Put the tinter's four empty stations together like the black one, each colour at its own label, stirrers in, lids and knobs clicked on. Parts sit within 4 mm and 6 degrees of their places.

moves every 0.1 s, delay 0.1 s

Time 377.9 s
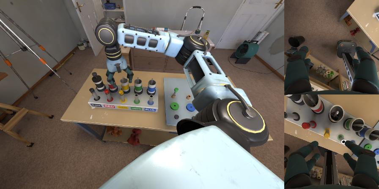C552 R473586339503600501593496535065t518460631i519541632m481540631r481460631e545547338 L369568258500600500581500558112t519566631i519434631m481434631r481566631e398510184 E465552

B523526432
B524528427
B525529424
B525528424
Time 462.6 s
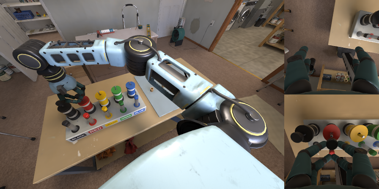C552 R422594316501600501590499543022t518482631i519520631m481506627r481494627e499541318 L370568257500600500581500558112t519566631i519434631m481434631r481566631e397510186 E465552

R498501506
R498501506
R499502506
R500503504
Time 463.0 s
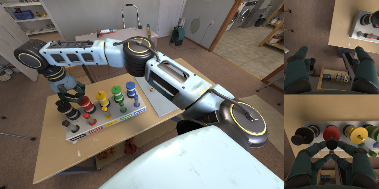C552 R421594317501600500590499543022t518482631i519520631m481506627r481494627e498542317 L370568257500600500581500558112t519566631i519434631m481434631r481566631e397510186 E465552

R501505502
R501506500
R501506499
R502506499
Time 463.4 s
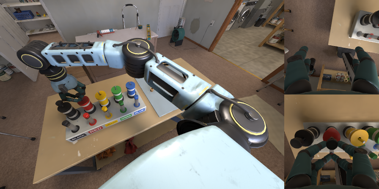C552 R421596318501600500590499543022t518482631i519520631m481506627r481494627e497543317 L370568257500600500581500558112t519566631i519434631m481434631r481566631e397510186 E465552

hold
hold
hold
Rt500513495i500477491m500493496
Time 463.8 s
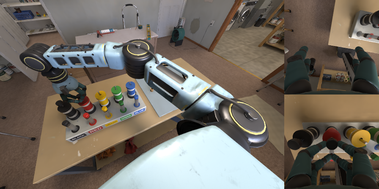C552 R421598318501600501590499543022t518482631i519520631m481506627r481494627e497544317 L370568257500600500581500558112t519566631i519434631m481434631r481566631e397510186 E465552

R501500500t500506499i500490497m500497499r500503499
Rt500499500i500501500m500501500r500499500
R501499500t500498500i500503500m500503500r500497500
R502498499t500496500i500504500m500504500r500496500
R502496499t500494500i500506500m500512502r500489502
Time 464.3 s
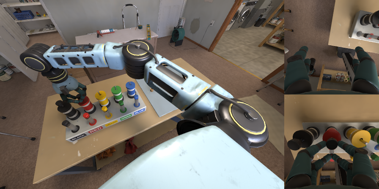C552 R421598318501600501590499543026t518480631i519522631m481507627r481492627e497544317 L370568257500600500581500558112t519566631i519434631m481434631r481566631e397510186 E465552

R502490499t500496500i500504500m500513503r500487503
R502484500i500501500m500512503r500488503
R502486500i500498500m500508502r500492502
Ri500498500
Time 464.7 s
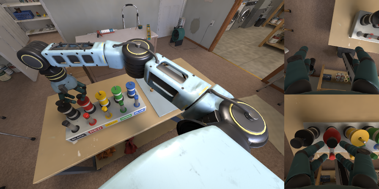C552 R421595318501600501590499543035t518475631i519527631m481519629r481480629e497543317 L370568257500600500581500558112t519566631i519434631m481434631r481566631e397510186 E465552

R502497499m500503501r500497501
hold
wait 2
R502499500t500505500i500495500m500495500r500505500
R503498500
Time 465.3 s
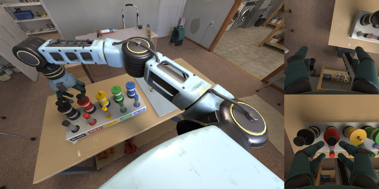C552 R421593318501600501590499543034t518475631i519525631m481524631r481476631e497542316 L370568257500600500581500558112t519566631i519434631m481434631r481566631e397510186 E465552

Rt500505500i500495500m500495500
R503498500t500505500i500495500m500495500r500505500
Rt500505500i500495500m500495500r500504500
Rt500505500i500495500m500495500r500504500
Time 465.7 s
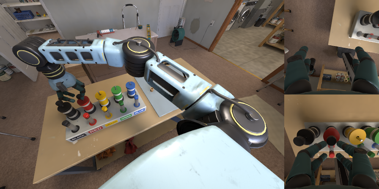C552 R421593318501600501590499543023t518480631i519520631m481519631r481480631e498542317 L370568257500600500581500558112t519566631i519434631m481434631r481566631e397510186 E465552

Rt500505500i500495500m500495500r500505500
Rt500505500i500495500m500495500
R502501500t500505500i500495500m500495500r500504500
R502503500t500505500i500495500m500495500r500504500
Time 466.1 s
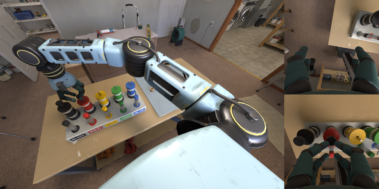C552 R421593318501600501590499543011t518487631i519514631m481514631r481485631e498542317 L370568257500600500581500558112t519566631i519434631m481434631r481566631e397510186 E465552

R502506500t500505500i500495500m500495500r500504500
R502507500t500505500i500495500m500495500r500504500
R502507499i500495500m500496500r500505500
R502508499m500497500
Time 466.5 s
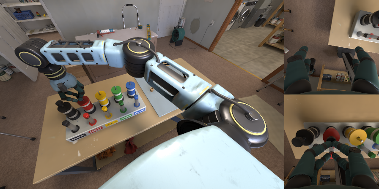C552 R421594319501600501590499543000t518494631i519508631m481507631r481490631e498542317 L370568257500600500581500558112t519566631i519434631m481434631r481566631e397510186 E465552

R502510500i500498499m500499500r500501500
R501512501t500507497i500489495m500490495r500509496
R501514501t500513494i500481490m500482490r500517491
R501516501t500515492i500477487m500478486r500522487
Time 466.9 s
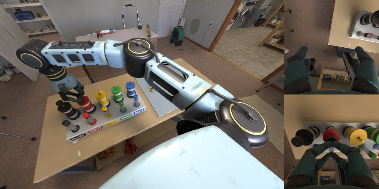C552 R421595319500600502590499543000t518495631i519507631m481505631r481493631e497543318 L369568258500600500581500558112t519566631i519434631m481434631r481566631e397510187 E465552

R501500501500500500500i500478488m500479487r500521488
R501500501499500499500m500479488
hold
hold
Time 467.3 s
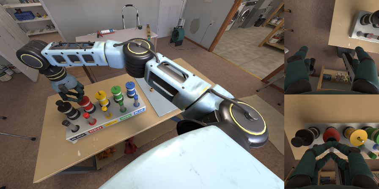C552 R420595319500600502590499543000t518496630i519507630m481504630r481494630e497543318 L369568258500600500581500558112t519566631i519434631m481434631r481566631e396510187 E465552

hold
hold
hold
R506489502499500500500t500513493m500480488
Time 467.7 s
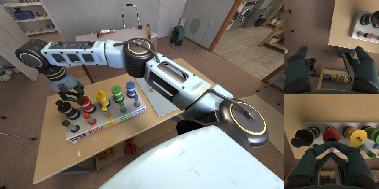C552 R421594319501600501590499543000t518496630i519506630m481504630r481494630e497543317 L370568257500600500581500558112t519566631i519434631m481434631r481566631e397510186 E465552

R513478504t500503497i500489494m500491494r500510494
R530474509t500482502i500513501m500515501r500486501
R547479514t500465501i500532501m500534501r500468501
R560488518t500467501i500535501m500535501r500466501e555493535
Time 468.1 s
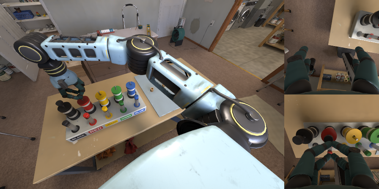C552 R425589320501600501590499543000t518492630i519507630m481506630r481492630e502540320 L370568257500600500581500558112t519566631i519434631m481434631r481566631e398510186 E465552

R567497519e560497533
R569504518i500512499m500512499e563500528
R569508517t500497500e563503522
R569510516
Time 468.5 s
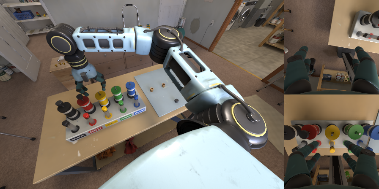C552 R445587326500600501590500543064t518460631i519540631m481539631r481460631e522539332 L370568257500600500581500558112t519566631i519434631m481434631r481566631e397510185 E465552

R570512515
R570513514
R570515513
R569516512
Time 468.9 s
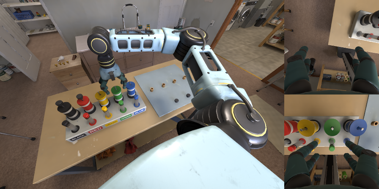C552 R468591332499600501590500543067t518458631i519541631m481541631r481458631e545541336 L370568257500600500581500558112t519566631i519434631m481434631r481566631e397510185 E465552

R569517511
R569518511
R569518510
R568520509
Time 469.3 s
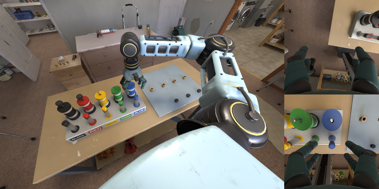C552 R491596336499600501590500543067t518458631i519541631m481541631r481458631e568546333 L370568257500600500581500558112t519566631i519434631m481434631r481566631e397510185 E465552

R568521508
R568522507
R567523506
R567524505
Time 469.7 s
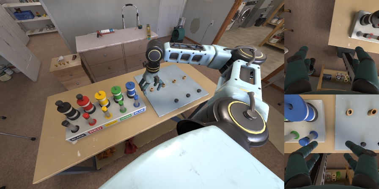C552 R514603339500600501590500543067t518458631i519541631m481541631r481458631e589551321 L369568257500600500581500558112t519566631i519434631m481434631r481566631e397510186 E465552

R566525505
R565527504e534507450 Le500499501
R564530503e527508451
R562533502
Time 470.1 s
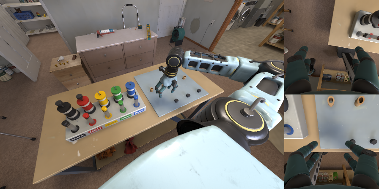C552 R536612341500600500590500543067t518458631i519541631m481541631r481458631e604554304 L369568258500600500581500558112t519566631i519434631m481434631r481566631e396510186 E465552

R558537501
R550540500
R540541500
R527535499
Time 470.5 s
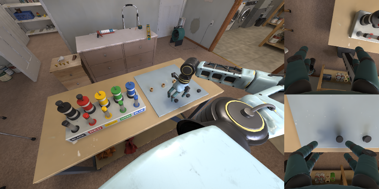C552 R556625342500600500590500543067t518458631i519541631m481541631r481458631e610555290 L369568258500600500581500558112t519566631i519434631m481434631r481566631e396510186 E465552

R515527499
R506516499
hold
hold
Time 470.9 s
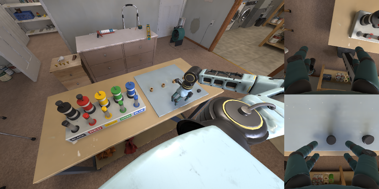C552 R563635342500600500590500543067t518458631i519541631m481541631r481458631e611554288 L369568258500600500581500558112t519566631i519434631m481434631r481566631e396510186 E465552

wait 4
R499499499
R498499498
hold
hold
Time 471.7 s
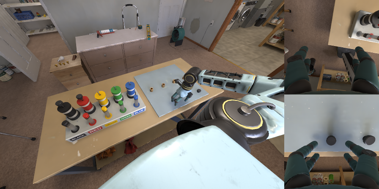C552 R563636342501600500590499543067t518458631i519541631m481541631r481458631e611554288 L369568258500600500581500558112t519566631i519434631m481434631r481566631e396510186 E465552

R500500499
hold
hold
R501507499t500510500i500489500m500489500r500511500
R501513500t500511500i500488500m500488500r500512500
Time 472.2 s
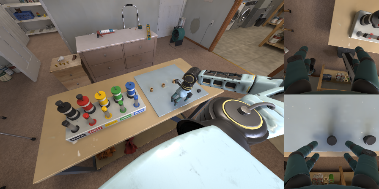C552 R563636342501600500590499543067t518458631i519541631m481541631r481458631e611554289 L369568258500600500581500558112t519566631i519434631m481434631r481566631e396510186 E465552

R501516500t500512500i500488500m500488500r500512500
R500513499t500512500i500488500m500488500r500512500
R500508499t500513500i500488500m500488500r500512500
Rt500512500i500488500m500488500r500512500
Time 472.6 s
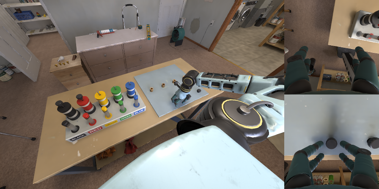C552 R563641342501600500590499543035t518475632i519526631m481526631r481473631e610554291 L369568258500600500581500558112t519566631i519434631m481434631r481566631e396510186 E465552

Rt500506500i500495500m500495500r500505500
Rt500501500i500501500m500495500r500505500
Rt500507497i500491497m500493497r500507497
Rt500512495i500481493m500485494r500515494
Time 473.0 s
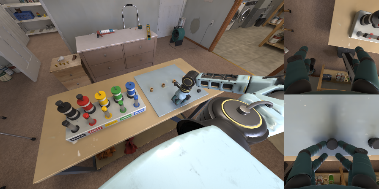C552 R563641342501600500590499543025t518481632i519522632m481518631r481481631e610554291 L369568258500600500581500558112t519566631i519434631m481434631r481566631e396510186 E465552

Rt500516493i500474489m500480490r500520490
R500497499m500485493r500515493
R497487498i500474490e501502496
R492475498t500510497i500481494m500497500r500503500e502503494
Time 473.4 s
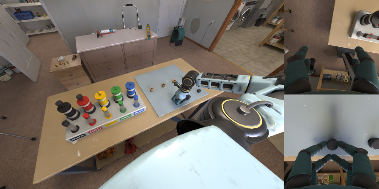C552 R563641342501600500590499543021t518483630i519521631m481505626r481494626e610554291 L369568258500600500581500558112t519566631i519434631m481434631r481566631e396510186 E465552

R478464496t500506499i500487497m500503502r500497502e500503500
R464458494t500507498i500485495m500501501r500499501e496502511
R451457492t500510497i500483494m500498499r500502499e491501524
R444459491t500512496i500481493m500495498r500505498e485502534
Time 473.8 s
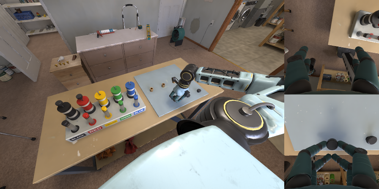C552 R555629341500600501590499543022t518482631i519521631m481507628r481492628e610555291 L369568258500600500581500558112t519566631i519434631m481434631r481566631e396510186 E465552

R440462490t500513495i500479492m500493497r500507497
R440463490t500515495i500477491m500492496r500508496
R439465489t500516494i500475489m500490495r500510495
R438466489m500491495
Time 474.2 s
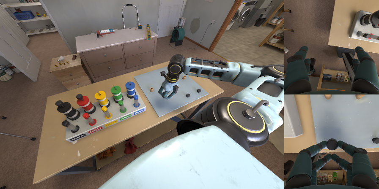C552 R535616338501600501590499543021t518483631i519521631m481506627r481494627e604555303 L369568258500600500581500558112t519566631i519434631m481434631r481566631e397510186 E465552

R437468489
R436469490
R436470490
R436471489e442482538
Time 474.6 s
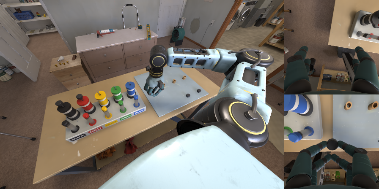C552 R516606335501600501590499543021t518483631i519521631m481505627r481494627e590551320 L369568258500600500581500558112t519566631i519434631m481434631r481566631e397510186 E465552

R435472489
R435474489
R434476489
R434477489
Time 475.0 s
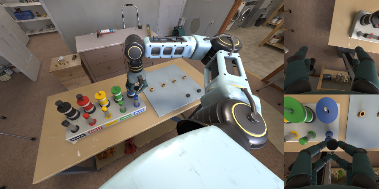C552 R493596332501600500590498543021t518483631i519521631m481505627r481494627e569545332 L369568257500600500581500558112t519566631i519434631m481434631r481566631e397510186 E465552

R433479489
R433482489e430485501
R432486489
R433491490
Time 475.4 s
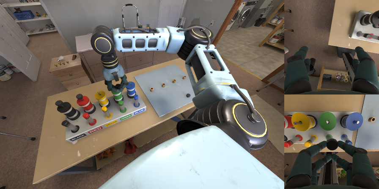C552 R467588328502600500590498543021t518483631i519521631m481505627r481494627e545540336 L370568257500600500581500558112t519566631i519434631m481434631r481566631e397510186 E465552

R437500491
R446510492
R463518495
R481520498
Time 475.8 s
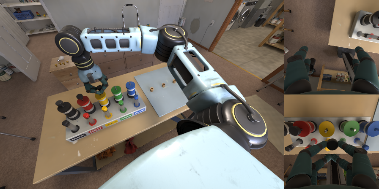C552 R446589324502600500590498543021t518483631i519521631m481505627r481494627e524538332 L370568257500600500581500558112t519566631i519434631m481434631r481566631e397510186 E465552

R494515501
hold
Rt500510496i500481493m500497498r500503498
Rt500506498i500487496m500503501r500497501
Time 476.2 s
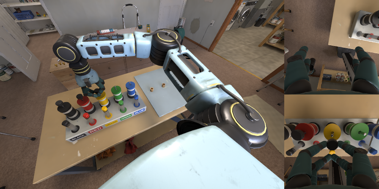C552 R443593324501600500590499543021t518483631i519521631m481505627r481494627e519541331 L370568257500600500581500558112t519566631i519434631m481434631r481566631e397510185 E465552

hold
Rt500507498
R502500500t500508498
hold
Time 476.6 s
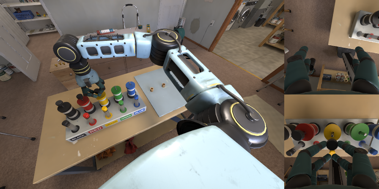C552 R443593324501600500590499543022t518482631i519521631m481508628r481491628e519541331 L370568257500600500581500558112t519566631i519434631m481434631r481566631e397510186 E465552

R504500500
hold
R503500500
hold
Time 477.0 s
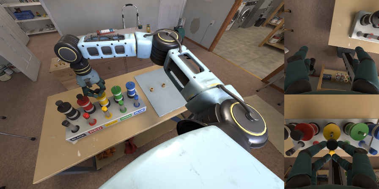C552 R443594324501600501590499543022t518482631i519521631m481508628r481491628e519541331 L370568257500600500581500558112t519566631i519434631m481434631r481566631e397510186 E465552

hold
R501500501
R500500502
R499501504
R499501505
